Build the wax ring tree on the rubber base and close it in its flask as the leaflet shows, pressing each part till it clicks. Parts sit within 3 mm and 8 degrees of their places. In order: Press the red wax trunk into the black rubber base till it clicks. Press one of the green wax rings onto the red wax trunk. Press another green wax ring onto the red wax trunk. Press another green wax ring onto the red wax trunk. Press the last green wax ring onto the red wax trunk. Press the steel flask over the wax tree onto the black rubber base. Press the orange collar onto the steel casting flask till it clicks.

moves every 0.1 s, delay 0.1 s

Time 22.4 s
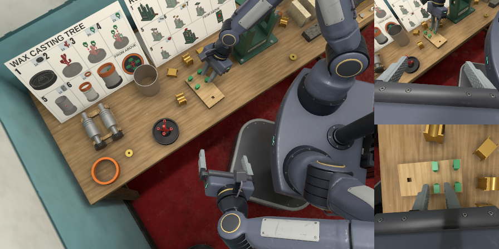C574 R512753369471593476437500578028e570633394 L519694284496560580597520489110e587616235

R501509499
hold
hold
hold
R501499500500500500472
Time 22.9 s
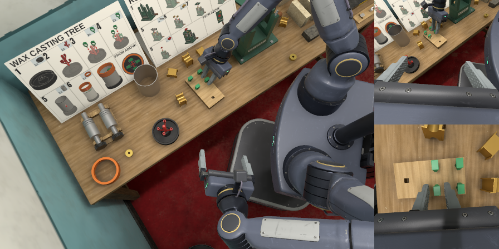C574 R512758369471593476437500578028e567636395 L519694284496560580597520489110e587616235

hold
hold
hold
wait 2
R501496500
R501488500
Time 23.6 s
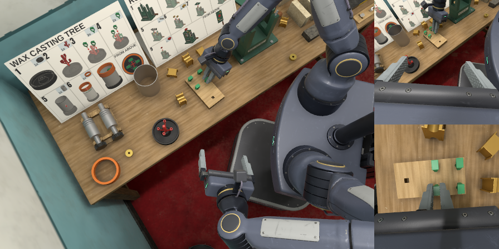C574 R512757369471593476437500578012e567636395 L519694284496560580597520489110e587616235

R499476499500501501500
R497463497500502500500
R491457489500504500500
R481459478500508500500
R472469468500513500500e497488460
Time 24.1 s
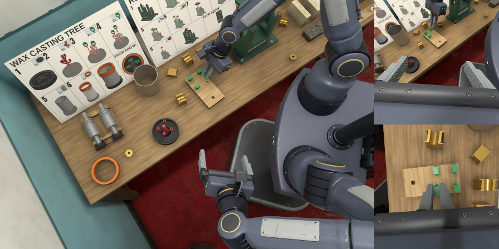C574 R510744367470593477440500580012e575628389 L519694284496560580597520489110e587616235

R466484462500515500500e485497455
R463494459501516500500e478504445
R462498458501517500500e478508434
R462499457500518501500e481513425
R463500457500518501500e485519423
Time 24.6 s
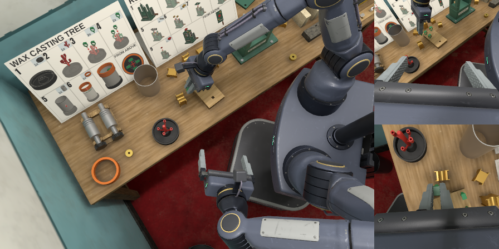C574 R492735347466593487463500593012e568626363 L519694284496560580597520489110e587616235

R463499458500517501500e488527424
R465499460500516501500e491534428
R470499466500514501500e494536439
R474500472500512500500e496540445
R481500481500509500500e498540454
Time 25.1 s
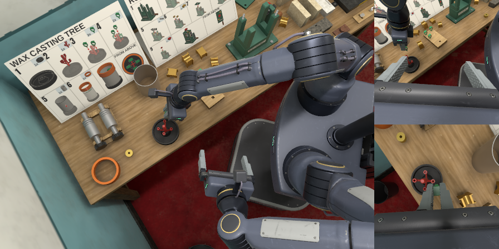C574 R473735326463593497492500600012e563641325 L519694284496560580597520489110e587616235

R488500486500506501500e500534464
R494498492e502522478
R498498497
hold
hold
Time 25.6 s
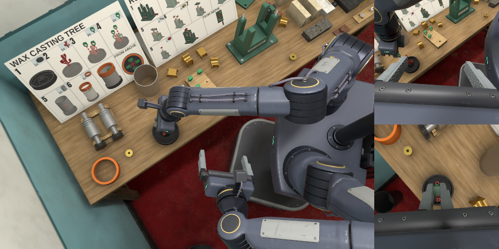C574 R467735319462593501502500600012e563655309 L519694284496560580597520489110e587616235

hold
hold
hold
R502500502
hold
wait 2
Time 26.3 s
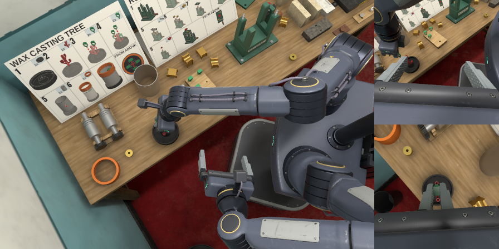C574 R467736319462593501502500600012e563655309 L519694284496560580597520489110e587616235

R497504500499500500500
R494510500498500500500
R495517500
R498520500499500501500
R500518500
R501512501
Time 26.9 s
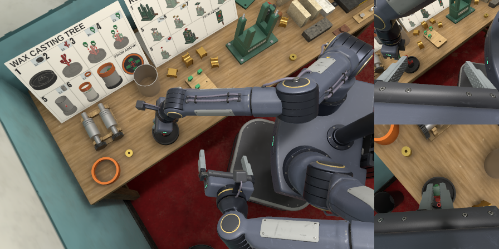C574 R465742319462593499502502600012e559658310 L519694284496560580597520489110e587616235

R501507501
R501505501
R501504501
R501504501
R501504501
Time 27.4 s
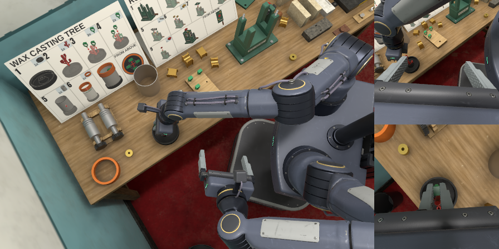C574 R465747319462593499502502600012e558660310 L519694284496560580597520489110e587616235

R501506501
R501506501
R502505501
hold
hold
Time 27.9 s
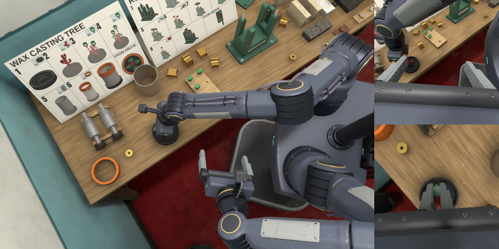C574 R465749319462592499502502600012e557661310 L519694284496560580597520489110e587616235

R501502501
R501499501
R501497501
R501496501
hold
